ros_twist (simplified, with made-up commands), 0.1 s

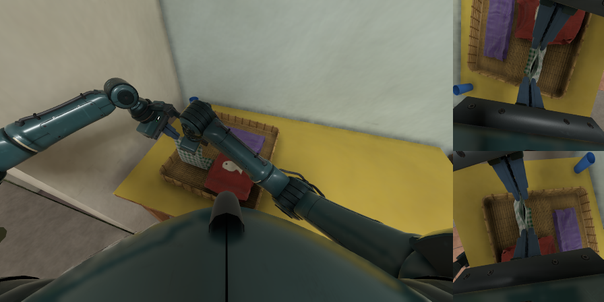R 474 112 195, 45 23 -86, 86 -37 35, 2. L 506 185 200, 22 -36 -91, -86 36 -36, 2. Base. Head 0 50. Camera 106 0 588, 64 0 -77, 0 -100 0

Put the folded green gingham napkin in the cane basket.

right_twist: {linear: {x: -0.061, y: 0.023, z: -0.068}, angular: {x: 0.08, y: 0.20, z: -0.01}}
right_gripper: {position: 0.000}
left_twist: {linear: {x: -0.062, y: 0.030, z: -0.066}, angular: {x: 0.06, y: 0.22, z: 0.00}}
left_gripper: {position: 0.000}
cmd_vel: {linear: {x: 0.000, y: 0.000}, angular: {z: 0.00}}
head: {pan: 0.00, tilt: 0.00}
